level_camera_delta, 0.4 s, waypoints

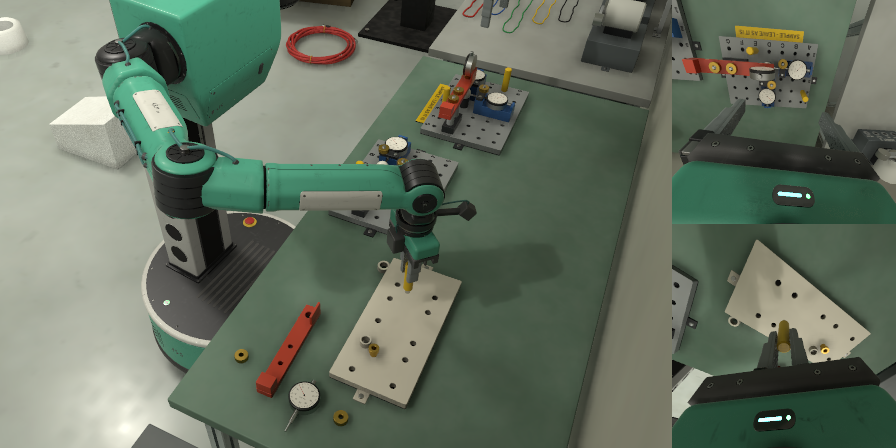R 134 905 784, 0 100 0, 33 0 -95, 17. L 392 755 1498, 0 100 0, 53 0 85, 110. Base. Camera 1028, 0 71 71, 100 0 0

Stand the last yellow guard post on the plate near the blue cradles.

R530483641501500500491 L500500500 B500500500
